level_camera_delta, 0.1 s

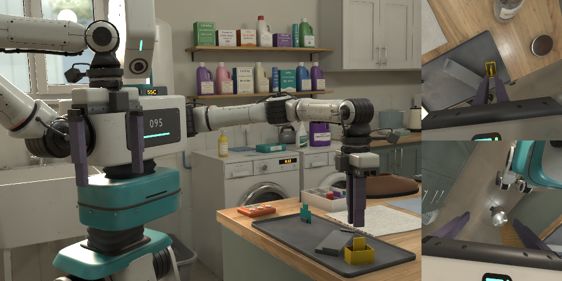R -199 147 790, 0 100 0, 59 0 81, 128. L 335 311 947, 0 100 0, 12 0 -99, 17. Base. Camera 1279, 0 11 99, 100 4 0

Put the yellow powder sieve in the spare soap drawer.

R500500500 L503505500499500501509 B500500500
